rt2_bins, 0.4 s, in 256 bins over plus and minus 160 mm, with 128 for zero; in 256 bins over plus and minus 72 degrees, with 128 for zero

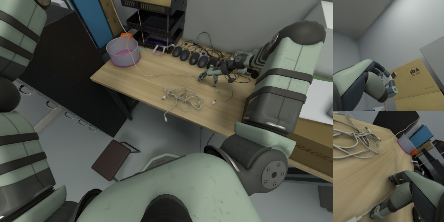R 487 -420 761, -3 8 -100, 74 67 3, 81, tips 12 -11 103, 18 89 104, 4 91 105, -10 90 102. L 717 -41 1233, 59 -71 -39, -56 -1 -83, 5, tips 15 -26 90, 15 -50 91, 5 -38 53, -8 -37 47. Camera 116 -23 1283, 45 -16 -88, -33 -94 0

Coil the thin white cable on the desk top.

0 134 128 128 127 128 60 0 129 130 128 128 128 128 127 128 128 128 128 128 124 124 107 134 131 124 255 128 128 128 128 128 128 128 128 128 128 128 128
